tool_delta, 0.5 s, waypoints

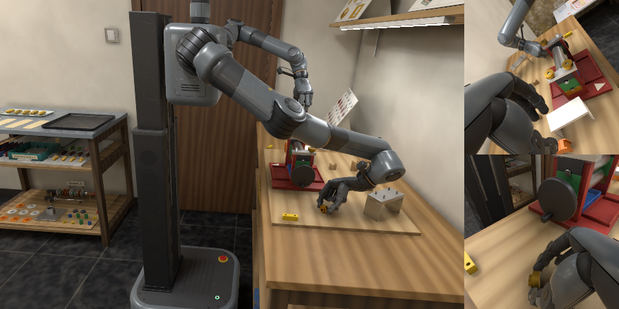R 321 501 838, -49 82 -28, -35 12 93, 11, tips 16 28 123, 25 65 125, 6 44 66, -13 41 58. L 310 298 1326, 0 100 0, -21 0 98, 35, tips 17 -21 123, 26 -72 124, 6 -72 124, -13 -40 67. Base. Camera 1283, 2 37 93, 100 -4 0

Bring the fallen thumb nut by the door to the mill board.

R511497487497482497489t503512497i499489496m500501497r500501498 L500500500500500500501t500500500i500501500m500500500r500500500 B500500500
